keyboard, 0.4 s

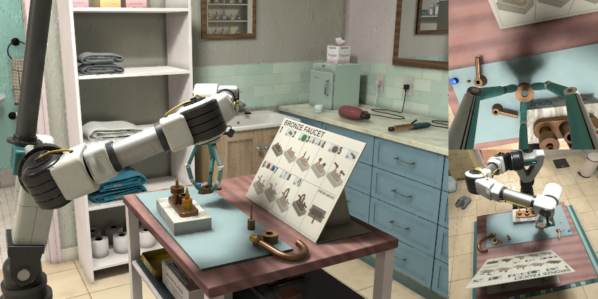R -57 509 1530, 0 100 0, -26 0 -96, 34, tips 0 -20 198, 22 12 199, -22 13 199. Base. Camera 581, 0 25 97, 100 1 0

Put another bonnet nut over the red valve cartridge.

> a20 r38 s64 q27 x15 index -1 1 0 middle 0 1 0
